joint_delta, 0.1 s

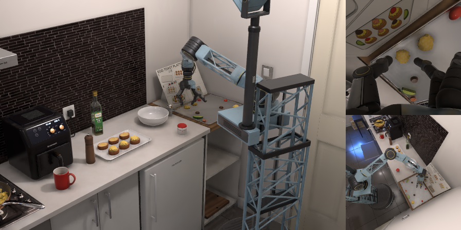R joints -30 67 -47 81 54 56 77, 847 33 52, 1 0 -100, -30 -95 0, 56, tips 0 -41 176, 30 125 157, 0 39 178, -30 125 157. Torso joints 655. Camera -1778 1578 1354, 80 -43 -42, -48 -88 0

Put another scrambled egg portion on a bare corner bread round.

R496506494501510502496501t500500500i500499500m500500500r500500500
